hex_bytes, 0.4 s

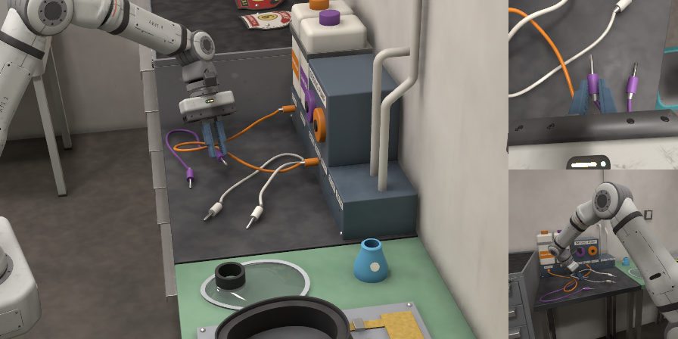R -112 826 1588, 19 86 -48, -92 -1 -38, 14. Base. Camera 1677, -2 48 88, 100 4 0

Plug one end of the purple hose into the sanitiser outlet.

79A5B875CACF824357FF3800800800
